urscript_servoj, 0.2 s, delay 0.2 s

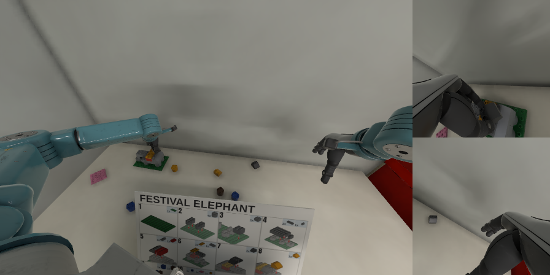R joints 99 47 -86 115 -121 81 -110, 526 -178 259, 0 0 -100, 100 0 0, 96, tips 15 -12 123, 21 106 124, 4 106 125. L joints 62 67 -67 106 38 -92 104, 483 452 112, 0 0 -100, -42 -91 0, 14, tips 14 -27 124, 15 -68 125, 7 -45 62. Torso joints 301. Base. Camera 148 34 586, 70 30 -65, 40 -92 0
servoj([1.7362, 0.8165, -1.4950, 2.0114, -2.1095, 1.4173, -1.9199]) # right
rq_move(0) # right
set_thumb([0.015, -0.012, 0.123]) # right
set_index([0.021, 0.106, 0.124]) # right
set_middle([0.004, 0.106, 0.125]) # right
servoj([1.0819, 1.1695, -1.1773, 1.8482, 0.6695, -1.6078, 1.8115]) # left
rq_move(218) # left
set_thumb([0.014, -0.027, 0.124]) # left
set_index([0.015, -0.068, 0.125]) # left
set_middle([0.007, -0.045, 0.062]) # left
set_torso([0.301])
set_base([0.000, 0.000, 0.0000])

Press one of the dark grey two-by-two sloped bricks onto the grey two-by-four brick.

servoj([1.7383, 0.8167, -1.4936, 2.0119, -2.1072, 1.4188, -1.9204]) # right
servoj([1.1327, 1.0844, -1.1703, 1.6001, 0.7425, -1.7839, 2.0479]) # left
rq_move(254) # left
set_thumb([0.015, -0.046, 0.118]) # left
set_index([0.018, -0.049, 0.120]) # left
set_torso([0.300])
set_base([0.000, 0.000, 0.0001])
